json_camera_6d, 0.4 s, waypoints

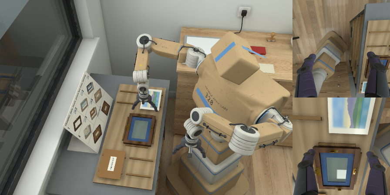R -9 73 1820, 3 62 78, 99 9 -11, 126, tips 0 -75 146, 0 74 147. L 209 277 1411, 3 64 77, -99 -9 11, 126, tips 0 75 146, 0 -74 147. Base. Camera 1531, -3 -64 -77
{"right": {"position": [-0.009, 0.073, 1.820], "rotation": [0.145, -0.780, 0.609, 0.989, 0.094, -0.115], "gripper": 0.126, "thumb": [0.000, -0.075, 0.146], "index": [0.000, 0.074, 0.147]}, "left": {"position": [0.209, 0.277, 1.411], "rotation": [-0.144, 0.764, -0.629, -0.989, -0.094, 0.112], "gripper": 0.126, "thumb": [0.000, 0.075, 0.146], "index": [0.000, -0.074, 0.147]}, "base": [0.000, 0.000, 0.000]}

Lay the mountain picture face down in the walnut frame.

{"right": {"position": [0.035, -0.019, 1.917], "rotation": [0.149, -0.763, 0.628, 0.988, 0.100, -0.114], "gripper": 0.126, "thumb": [0.000, -0.075, 0.147], "index": [0.000, 0.075, 0.147]}, "left": {"position": [0.209, 0.277, 1.411], "rotation": [-0.144, 0.764, -0.628, -0.989, -0.095, 0.112], "gripper": 0.126, "thumb": [0.000, 0.075, 0.146], "index": [0.000, -0.074, 0.147]}, "base": [0.000, 0.000, 0.000]}
